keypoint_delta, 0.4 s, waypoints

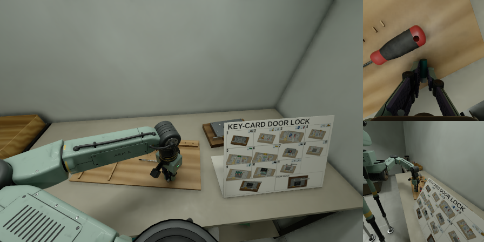R -45 563 291, 0 100 0, 81 0 -59, 13. Base. Camera 1355, 0 66 75, 100 0 0

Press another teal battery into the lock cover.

R500494500506500496494500504 B500500500
